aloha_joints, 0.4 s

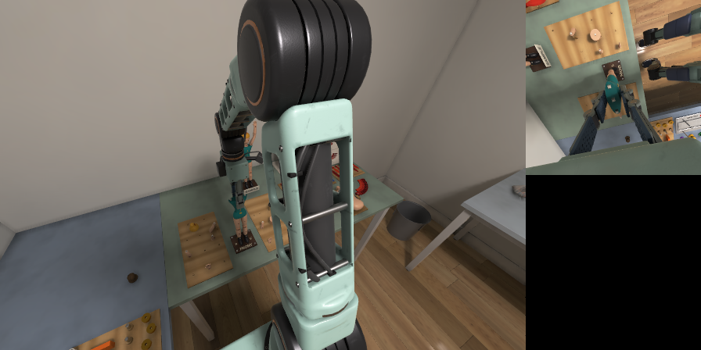R joints 5 17 3 111 0 53 88, 457 -14 262, -2 2 -100, -100 0 2, 30. Torso joints 360. Base. Camera -3 100 766, 70 -32 -64, -41 -91 0
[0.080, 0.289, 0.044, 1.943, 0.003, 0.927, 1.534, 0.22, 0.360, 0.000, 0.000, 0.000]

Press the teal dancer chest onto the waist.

[0.080, 0.303, 0.044, 1.948, 0.004, 0.911, 1.533, 0.01, 0.360, 0.000, 0.000, 0.000]
